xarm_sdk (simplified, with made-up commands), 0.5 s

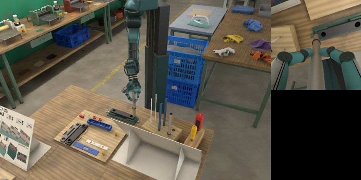R 248 379 213, 0 1 -100, -13 -99 -1, 17, tips 0 -16 153, 15 9 152, -15 8 153. Base. Camera 703 1496 1166, -31 -75 -59, -92 40 -2
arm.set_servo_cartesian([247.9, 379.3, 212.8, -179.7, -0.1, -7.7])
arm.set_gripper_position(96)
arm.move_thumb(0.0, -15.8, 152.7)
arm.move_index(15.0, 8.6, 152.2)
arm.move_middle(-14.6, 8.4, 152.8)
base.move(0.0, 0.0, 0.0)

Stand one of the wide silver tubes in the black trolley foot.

arm.set_servo_cartesian([245.6, 372.9, 198.5, -180.0, 0.0, -7.9])
arm.set_gripper_position(9)
arm.move_thumb(0.0, -8.6, 149.6)
arm.move_index(4.9, 3.6, 147.1)
arm.move_middle(-3.5, 1.4, 146.8)
base.move(0.1, 0.0, 0.0)
